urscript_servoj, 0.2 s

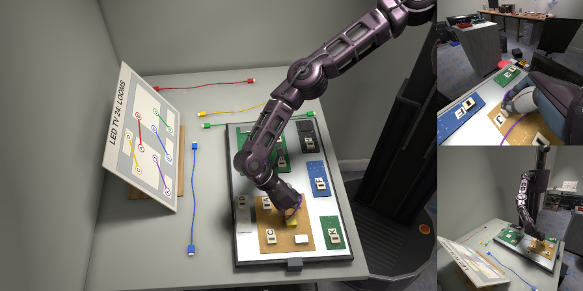R joints 56 36 -76 35 122 -81 -60, 461 -242 102, -59 20 -79, 51 85 -17, 0, tips 14 32 105, 16 43 106, 5 38 53, -9 36 47, -18 35 43. Torso joints 826. Base. Camera 1019 -71 1040, -50 -38 -78, -55 83 -6
servoj([0.9713, 0.6346, -1.3331, 0.6026, 2.1260, -1.4171, -1.0423])
rq_move(255)
set_thumb([0.014, 0.032, 0.105])
set_index([0.016, 0.043, 0.106])
set_middle([0.005, 0.038, 0.053])
set_ring([-0.009, 0.036, 0.047])
set_little([-0.018, 0.035, 0.043])
set_torso([0.826])
set_base([0.000, 0.000, 0.0000])

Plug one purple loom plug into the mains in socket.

servoj([0.9691, 0.6245, -1.3318, 0.5854, 2.1247, -1.4186, -1.0507])
set_thumb([0.014, 0.046, 0.100])
set_index([0.016, 0.030, 0.100])
set_base([0.000, 0.000, 0.0002])
